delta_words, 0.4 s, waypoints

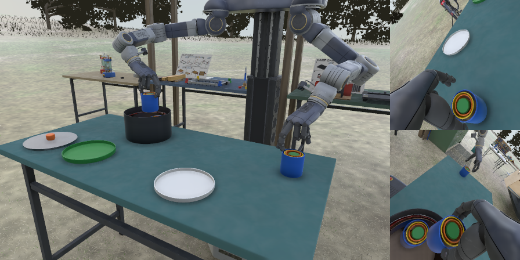R -195 218 1124, 1 100 0, 86 -1 -51, 65, tips 15 8 125, 24 88 125, 6 88 125, -10 43 56, -22 42 51. L 325 319 806, 0 100 0, 92 0 40, 96, tips 15 11 123, 24 -104 125, 6 -104 125, -9 -40 66, -21 -39 59. Base. Camera 426, 0 32 95, 100 0 0

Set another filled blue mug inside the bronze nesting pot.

R left 43 down 5 away 9 ccw 1 close 15t501519499i499492500m500490499r500500500l500500500 L right 0t500500500i500500500m500500500r500500500l500500500 B500500500
